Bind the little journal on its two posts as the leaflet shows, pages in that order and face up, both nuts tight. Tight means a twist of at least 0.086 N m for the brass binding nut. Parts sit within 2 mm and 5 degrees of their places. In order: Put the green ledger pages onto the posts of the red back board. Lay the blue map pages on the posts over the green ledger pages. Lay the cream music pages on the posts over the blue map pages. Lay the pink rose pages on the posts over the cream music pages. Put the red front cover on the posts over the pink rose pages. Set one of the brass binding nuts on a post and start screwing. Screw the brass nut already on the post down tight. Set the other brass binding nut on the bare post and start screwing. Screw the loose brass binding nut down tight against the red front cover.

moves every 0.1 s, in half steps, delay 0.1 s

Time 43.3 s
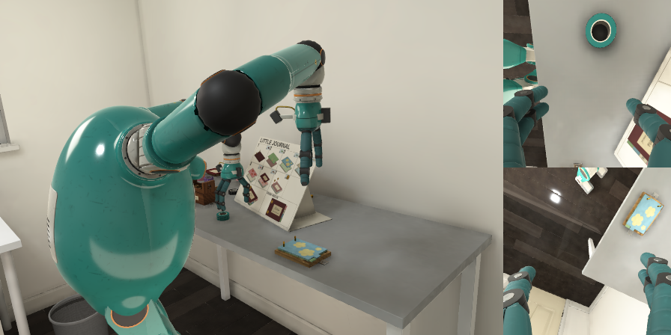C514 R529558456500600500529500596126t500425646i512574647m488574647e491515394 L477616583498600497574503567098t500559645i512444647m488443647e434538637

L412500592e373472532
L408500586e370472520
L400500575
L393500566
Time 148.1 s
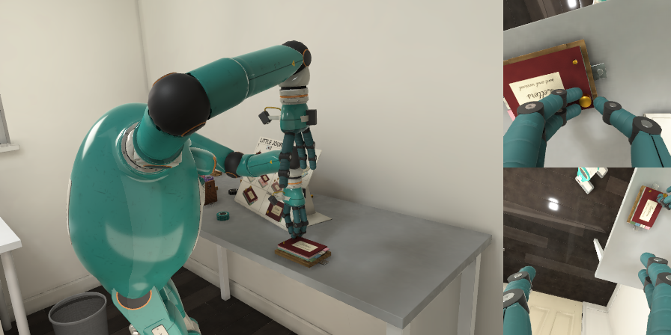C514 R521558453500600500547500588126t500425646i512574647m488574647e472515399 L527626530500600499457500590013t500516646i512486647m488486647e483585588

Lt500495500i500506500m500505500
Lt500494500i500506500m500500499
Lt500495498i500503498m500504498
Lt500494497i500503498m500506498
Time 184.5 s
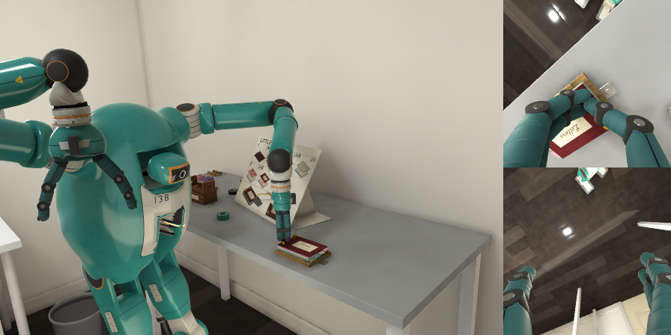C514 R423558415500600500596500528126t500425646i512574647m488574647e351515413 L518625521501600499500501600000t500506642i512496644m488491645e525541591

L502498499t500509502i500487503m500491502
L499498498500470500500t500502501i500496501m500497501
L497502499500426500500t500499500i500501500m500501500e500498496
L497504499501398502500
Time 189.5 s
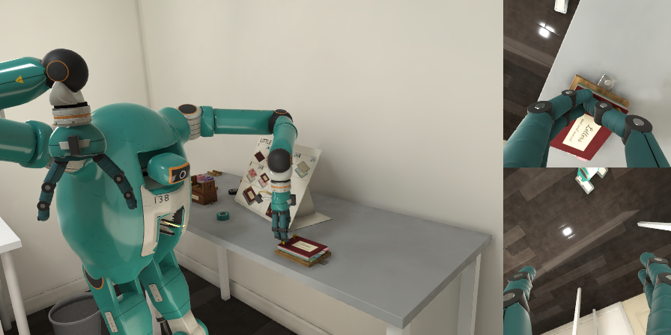C514 R423558415500600500596500528126t500425646i512574647m488574647e351515413 L519625521501600500538500593000t500504642i512498644m488491646e524550594

L503508501500604500500t500487493i500508496m500514494
L503510501500614500500i500509495m500514493
L502510499501614502500t500486492m500515493
L502510499501614502500
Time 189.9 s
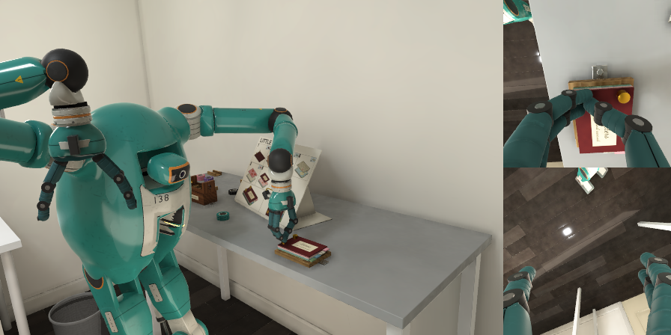C514 R423558415500600500596500528126t500425646i512574647m488574647e351515413 L519625521501600499587499549000t500504642i512498644m488490646e524548594

L502510499501616502500t500485491i500510494m500516492e500492493
L502510499500616500500e502490492
L500510500500614500500
L500510500502614499500
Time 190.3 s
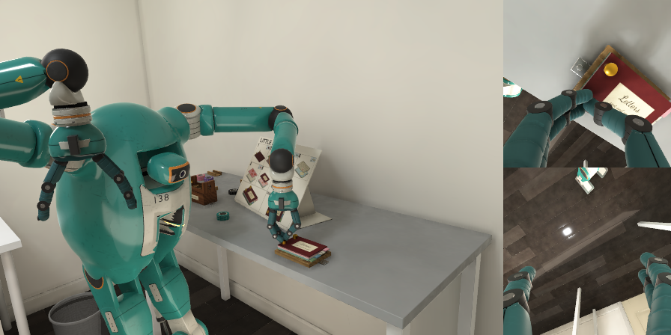C514 R423558415500600500596500528126t500425646i512574647m488574647e351515413 L519625520500600499595499468000t500504642i512498643m488490646e524546593

L500510500502614499500
L500510500502614499500
L498510501501614502500
L499510503501614502500e500494496
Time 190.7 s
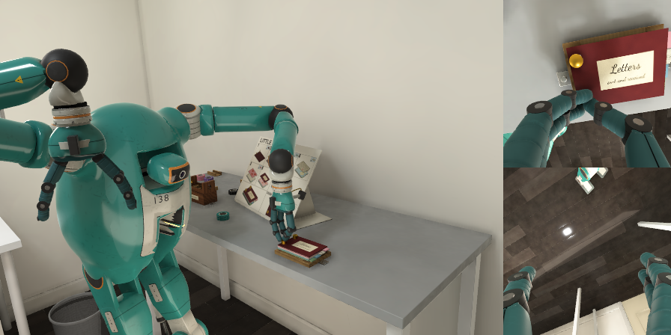C514 R423558415500600500596500528126t500425646i512574647m488574647e351515413 L519625520501600499539499408000t500504642i512498643m488490646e525546592

L499510503500616500500e500492496
L499510503501614497500e500494496
L499510503502614499500
L500510504500614500500
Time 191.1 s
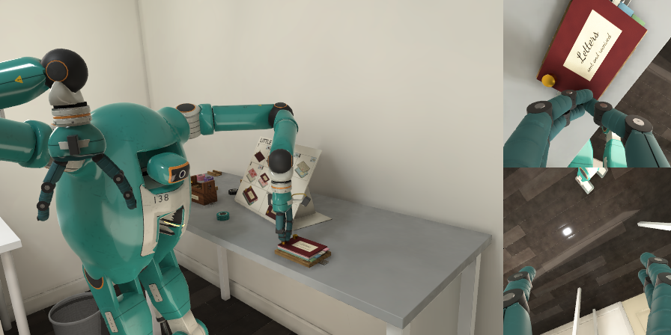C514 R423558415500600500596500528126t500425646i512574647m488574647e351515413 L518625520500600499458499409000t500504642i512499643m488490646e525544591

L500510504500616500500
L500510504500616500500
L502508503502616499500
L502508503500616500500e501492497
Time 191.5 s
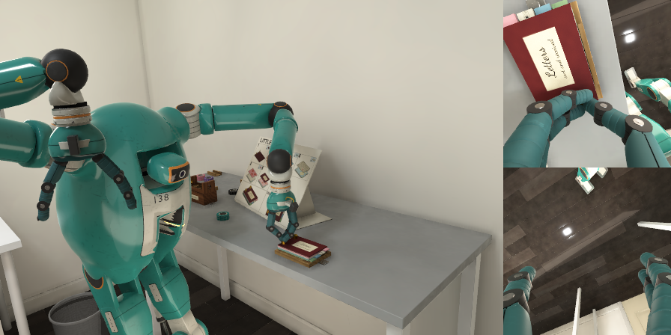C514 R423558415500600500596500528126t500425646i512574647m488574647e351515413 L518625520500600499404500471000t500504642i512499643m488490646e525543591

L503508505500614500500
L503508505500612500500
L505508504500616500500
L505508504500616500500
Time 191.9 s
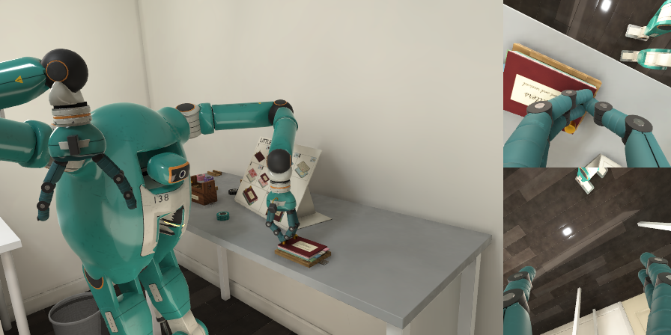C514 R423558415500600500596500528126t500425646i512574647m488574647e351515413 L518625521500600500415500552000t500504642i512499643m488490646e525541591

L504508502500614500500
L504508502500614500500e501494497
L504508502500584500500
L503508501500540500500
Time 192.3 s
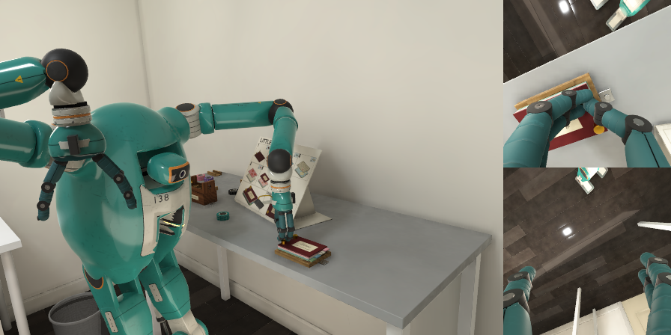C514 R423558415500600500596500528126t500425646i512574647m488574647e351515413 L518625521500600500483501599000t500504642i512499643m488490646e525540591

hold
hold
L503504501i500510495
L503502501t500493496i500503499m500509496
L503500501t500507501i500491502m500498499
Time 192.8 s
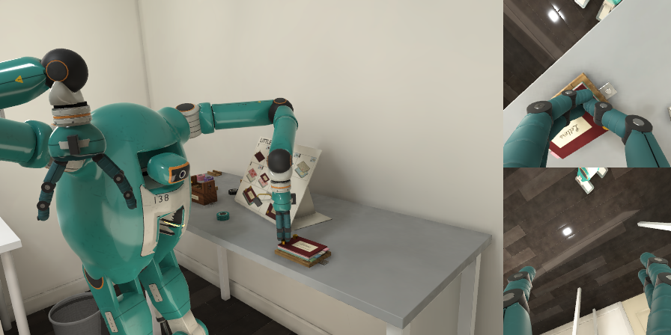C514 R423558415500600500596500528126t500425646i512574647m488574647e351515413 L518625521500600499500501600000t500504642i512499643m488490646e525540591

Lt500515503i500483503m500491501
L503498501t500516503i500483503m500490501
L500498500500492500500t500511503i500485503m500490502
L497500499500454500500i500493501m500496500
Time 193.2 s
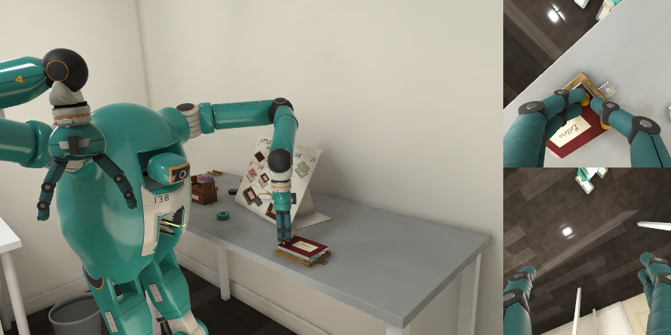C514 R423558415500600500596500528126t500425646i512574647m488574647e351515413 L519625521501600499500501600013t500516644i512486646m488484646e525540591

L496502498500412500500i500498500m500499500
L498502497500392500500m500501500
L498502497500388500500i500501500e501502497
L499502498500386500500
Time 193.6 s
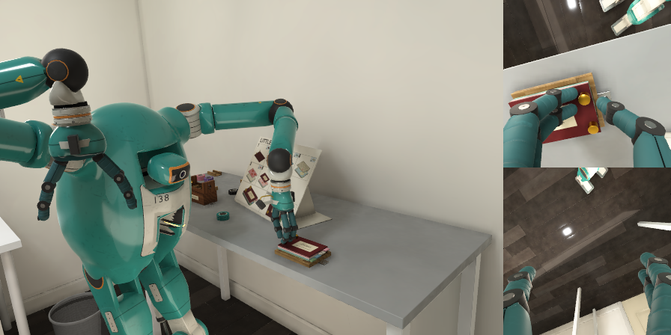C514 R423558415500600500596500528126t500425646i512574647m488574647e351515413 L518625521501600500448501586023t500520646i512480646m488480646e525541591

L499500498500388500500
L501500497500388500500
L501500497500388500500e499502498
L501502497500388500500
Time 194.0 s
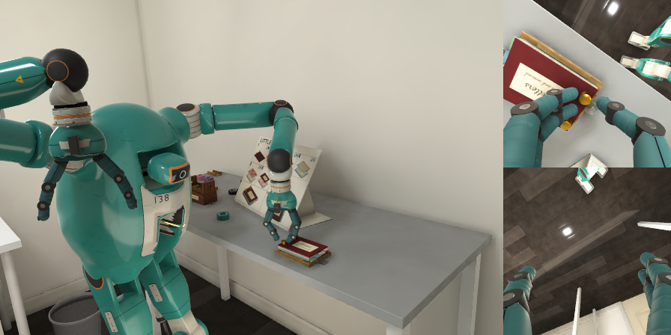C514 R423558415500600500596500528126t500425646i512574647m488574647e351515413 L518625521500600500402500518022t500520646i512481646m488481647e525542591

L502500499500388500500
L502502499500388500500
L503500498499386498500e501502502
L503500501500386500500
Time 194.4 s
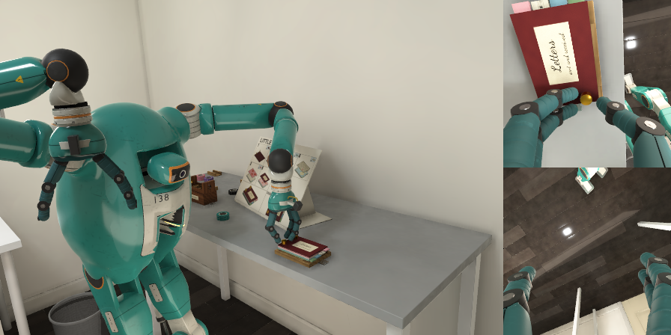C514 R423558415500600500596500528126t500425646i512574647m488574647e351515413 L519625520500600500421500439022t500520646i512481646m488481647e525543591

L503500501500386500500
L503500501500386500500
L503502501500386500500e499502503
L502502503500386500500
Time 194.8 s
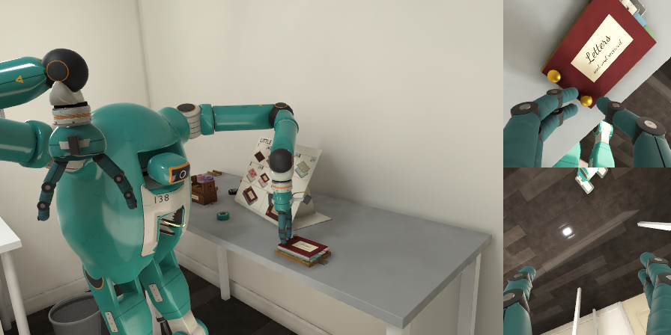C514 R423558415500600500596500528126t500425646i512574647m488574647e351515413 L519625520500600500493500400022t500520646i512481646m488481647e525544591

L502500503500386500500
L500502504500388500500
L501500502500388500500e501502502
L499502503500388500500
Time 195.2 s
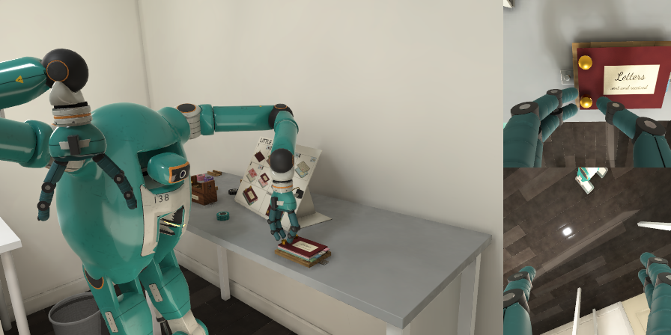C514 R423558415500600500596500528126t500425646i512574647m488574647e351515413 L520625521500600499570499429022t500520646i512481646m488481647e524545593

L498502501500388500500
L497500502500388500500
L497500502500386500500
L498502501500386500500e498502501
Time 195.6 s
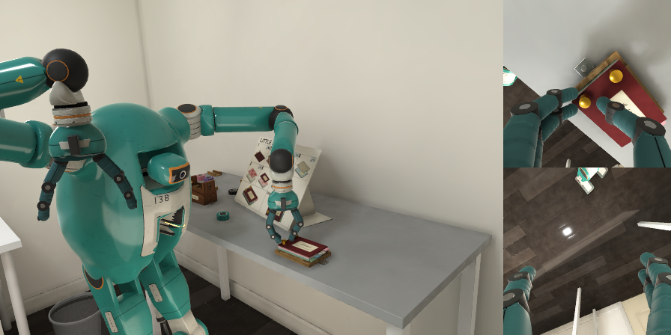C514 R423558415500600500596500528126t500425646i512574647m488574647e351515413 L519625521501600499600500505022t500520646i512481646m488481647e524547593

L498502501500388500500
L497500499500386500500
L496504500501396502500
L500500500500434500500
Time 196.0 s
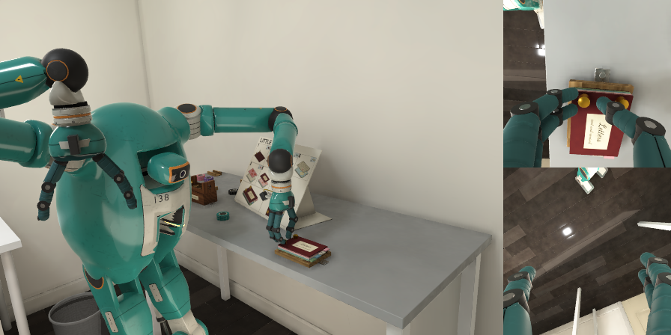C514 R423558415500600500596500528126t500425646i512574647m488574647e351515413 L519626521501600500563500577022t500520646i512481646m488481647e524548594

L500500500500476500500
hold
hold
L500502500500500500500t500495500i500504500m500504500
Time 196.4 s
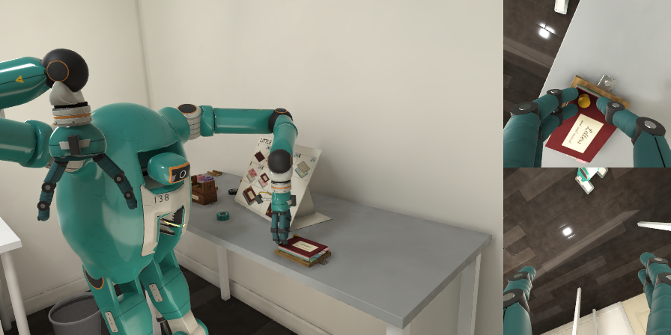C514 R423558415500600500596500528126t500425646i512574647m488574647e351515413 L519626521500600500538500593022t500520646i512481646m488481647e524549594

L502502499t500494500i500505500m500505500
Lt500494500i500505500m500505500
Lt500494500i500505500m500505500
Lt500494500i500505500m500505500
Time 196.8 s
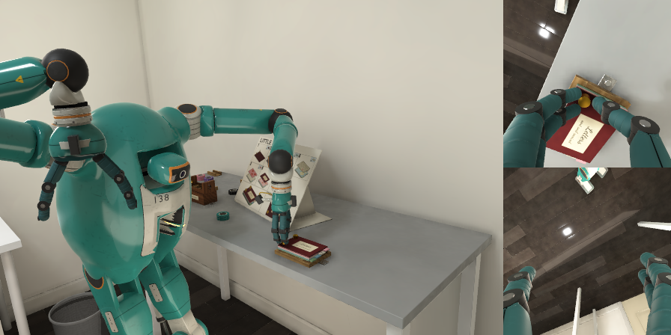C514 R423558415500600500596500528126t500425646i512574647m488574647e351515413 L519626521500600500538500593012t500514646i512485647m488485647e524549594

Lt500494500i500505500m500501500
Lt500499499i500505500
Lt500494497i500503499m500505498
Lt500486493i500509496m500513495
Lt500481491i500511494m500516493
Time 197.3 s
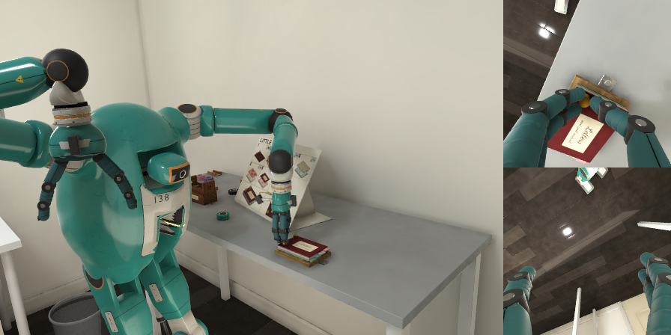C514 R423558415500600500596500528126t500425646i512574647m488574647e351515413 L519626521500600500538500593006t500512646i512490647m488486647e524549594

Lm500515494
hold
Li500508496
L500506500500508500500t500489494i500509496
